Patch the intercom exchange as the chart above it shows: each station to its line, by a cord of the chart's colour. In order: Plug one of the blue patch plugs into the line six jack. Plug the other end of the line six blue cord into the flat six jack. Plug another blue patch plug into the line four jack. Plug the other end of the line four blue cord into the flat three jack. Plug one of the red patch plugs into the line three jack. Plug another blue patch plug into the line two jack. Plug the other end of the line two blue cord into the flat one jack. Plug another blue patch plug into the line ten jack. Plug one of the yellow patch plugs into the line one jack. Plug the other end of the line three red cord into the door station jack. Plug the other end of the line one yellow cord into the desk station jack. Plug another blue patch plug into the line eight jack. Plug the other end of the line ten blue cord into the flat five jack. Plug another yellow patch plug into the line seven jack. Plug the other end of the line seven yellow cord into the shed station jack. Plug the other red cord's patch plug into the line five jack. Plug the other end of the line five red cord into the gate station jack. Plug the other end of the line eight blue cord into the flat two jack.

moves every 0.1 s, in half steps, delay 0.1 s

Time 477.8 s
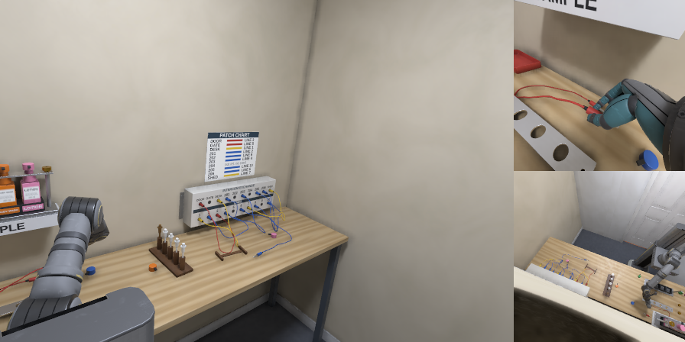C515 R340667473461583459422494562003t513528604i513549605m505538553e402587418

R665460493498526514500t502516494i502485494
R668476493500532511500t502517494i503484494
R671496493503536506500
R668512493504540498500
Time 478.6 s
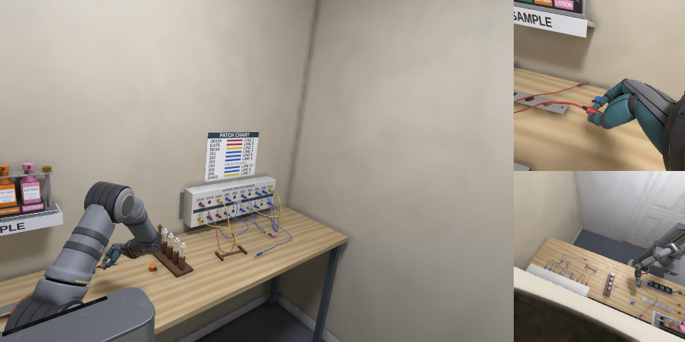C515 R390663471445580477448488584003t513529605i514550606m505538553e425573408

R623596494492534479500m500500501
R602600497492528482500t501509497
R575596496491520486500e534546529
R551586498493514490500t502511497i502490497
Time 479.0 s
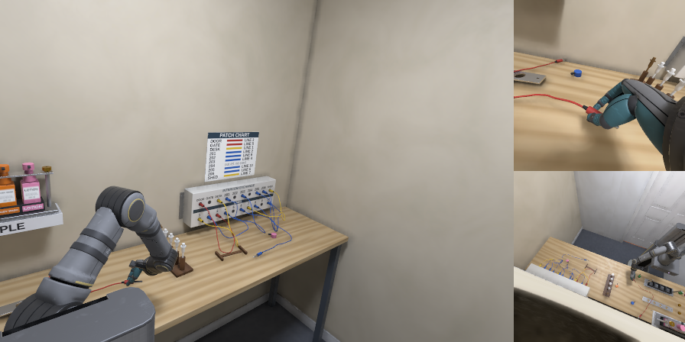C515 R410677471449585485465495593003t514528605i513550605m505538553e430577410

R530570498496508493500t502512496i502488496m500500499
R514552500t502513495i502487495
R506532500t501508497i501491497
R500518500t501507498i501492498
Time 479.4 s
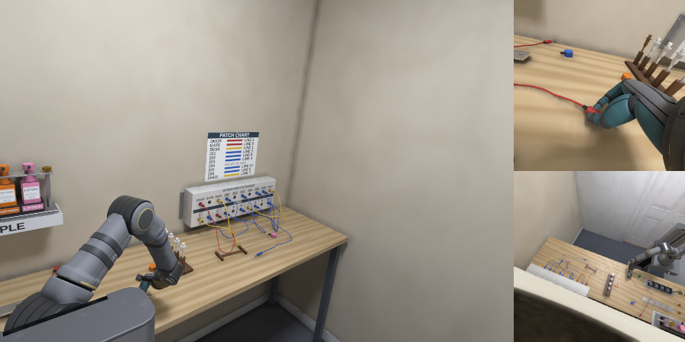C515 R417689470452586485470500595002t514529604i513550605m506538553e434584414

Rm500500501
hold
hold
hold
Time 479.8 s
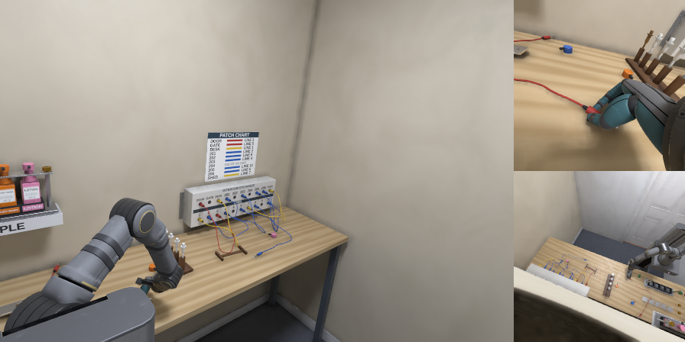C515 R417691470452587485470500596003t514528604i513550606m506538553e435585415

hold
hold
hold
R497498500
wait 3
Rt500506498i501494498
Rt500502499i500498499
Rt500499500i500501500
Rt500499500i500501500
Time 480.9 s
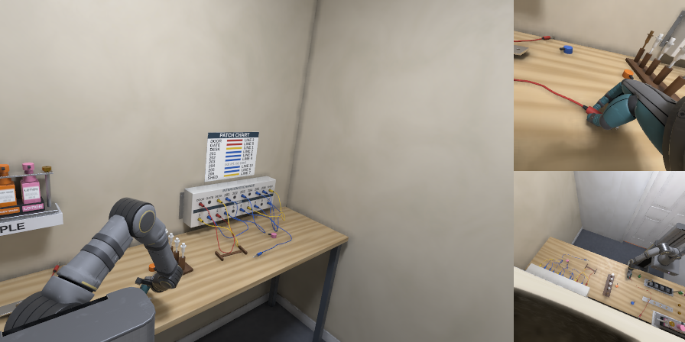C515 R417691470452587485470500596004t514527604i513550606m506538553e435585415

Rt501498500i500502500
Rt501498500i500502500
Rt500495500i500506500m500500501
Rt499490500i500511500m500498503
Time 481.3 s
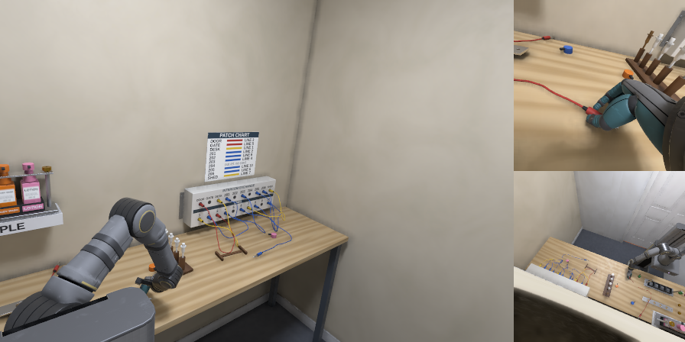C515 R417691470452587485470500596007t514525604i513552606m506538553e435585415

Rm500500503
Rt499494500m500499506
Rm500500505
Rm500500505
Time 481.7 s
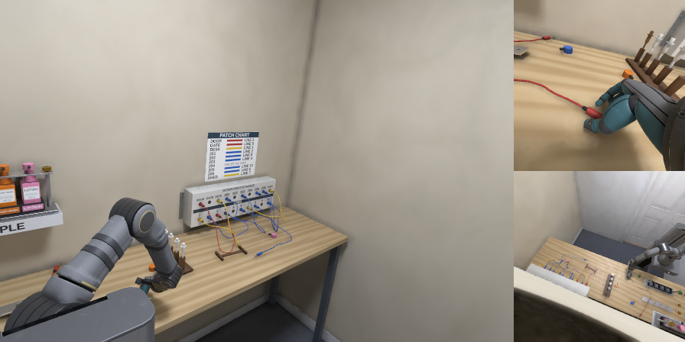C515 R417691470452587485470500596021t513516604i513563606m506537557e435585415

hold
hold
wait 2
R500480500t500502500i500497500
R500456500501500499500t500506499i500494499
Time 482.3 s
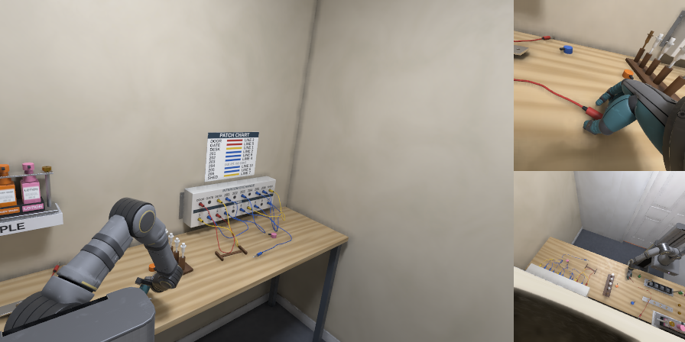C515 R417691470452587485470500596022t513515605i513563606m506537562e435585415

R499430499512494490500t500502500i500497500
R496414499526488481500t500502500i500497500
R494410497540482466500t500508499i501492498m500500498
R493412496548476457500t499500500i500498500m499500500
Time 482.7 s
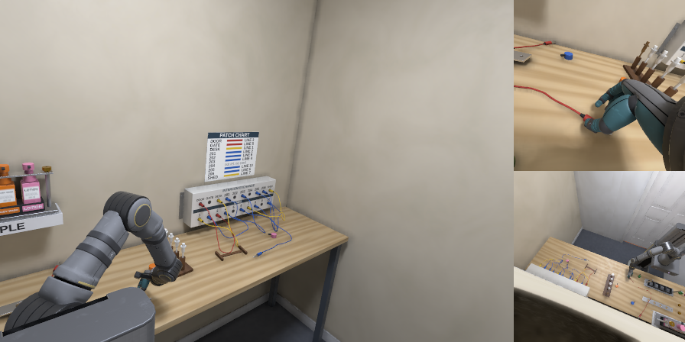C515 R417683470456589489468496595017t513518604i513559606m506537562e433578411

R491420495549472447500t499500500i499502500m500500501
R490428493547470440500t500498501i499504501m500500501
R491434495542470435500
R491440495537472431500
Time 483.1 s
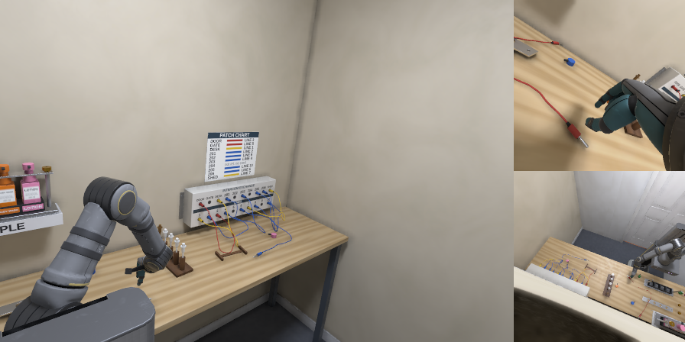C515 R417670470480598509453483587014t512520604i513558605m505537562e427567400

R491444495532472428500
R491446495526472426500
R490448496517472423500
R491450497511472420500
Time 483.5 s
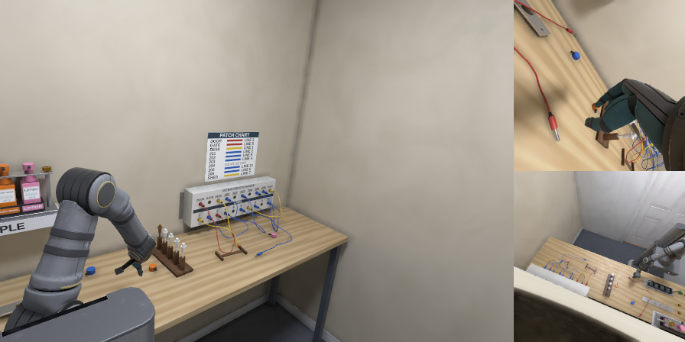C515 R416661470514595527435489576015t513520605i513558605m505537562e421559389

R490450499506472421500
R491448497500474421500e492488459
R492446500493476425500
R496444502491480431500
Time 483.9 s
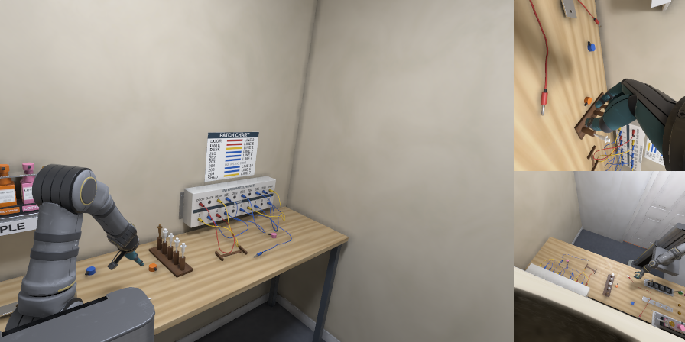C515 R416653470547581535425515565015t513520605i513558605m505537562e416556381

R496448502487484441500
R496452499486486451500
R497458500487490464500
R497466500489492473500
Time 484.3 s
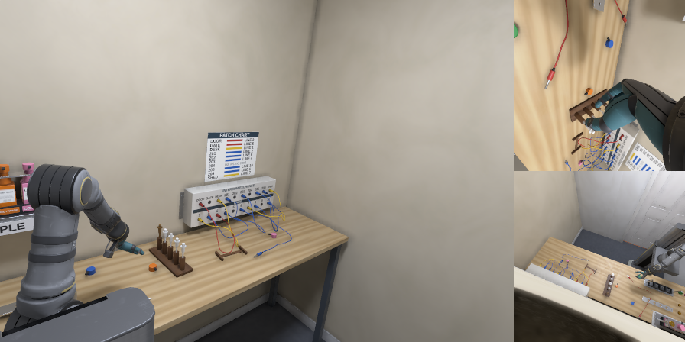C515 R416644470568563537430544556015t513520605i513558605m505537562e416555378

R497478500494496483500
hold
hold
hold
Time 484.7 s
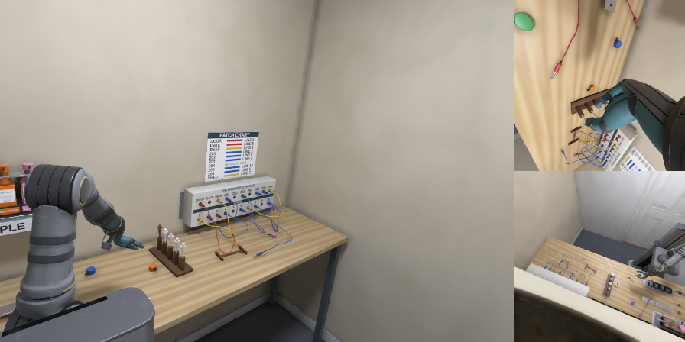C515 R416640470574556537434554551015t513520605i513558605m505537562e416555377

hold
hold
B500493500
B500481500
B501466500
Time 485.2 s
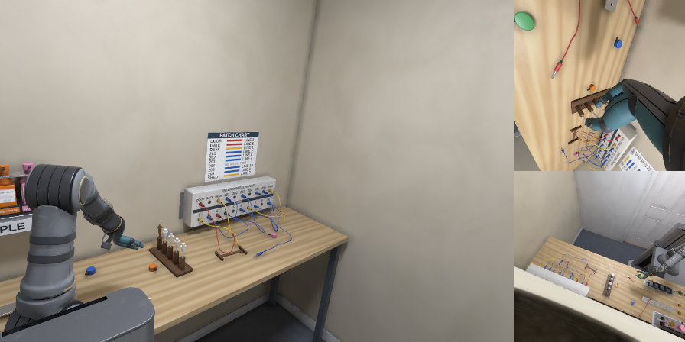C515 R416639470575556537434554552015t513520605i513558605m505537562e416555378

B501454500
B502445500
B502438501
B502435501
